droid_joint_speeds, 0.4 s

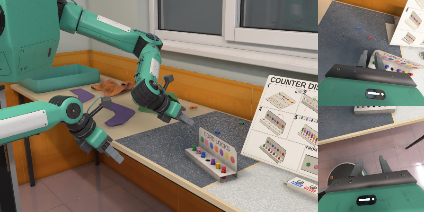R joints 15 59 -46 130 -138 52 12, 444 -190 113, 42 46 -78, 74 -68 0, 49. L joints 67 18 -99 95 23 -107 -53, 618 109 120, 59 52 -62, 70 -71 6, 24. Torso joints 677. Camera 766 -1111 552, -19 94 -29, 98 19 -2

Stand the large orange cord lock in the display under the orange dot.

[0.00, 0.00, 0.00, 0.00, 0.00, 0.00, 0.00, 0.55, 0.05, 0.54, 0.24, 0.31, 0.29, -0.02, 0.11, 0.60, -0.001]
